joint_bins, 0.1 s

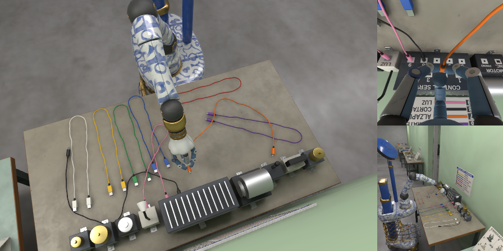R joints 47 22 42 104 -15 26 -63, 622 -87 110, 56 3 -82, 36 89 28, 13, tips 0 -7 146, 9 14 142, 18 -10 95. Torso joints 402. Base. Camera 858 -187 1086, -37 15 -92, 33 94 2

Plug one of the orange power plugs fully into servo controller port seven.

128 131 128 125 127 129 126 1 128 128 128 128 128 128 128 128 128 128 128 128 128
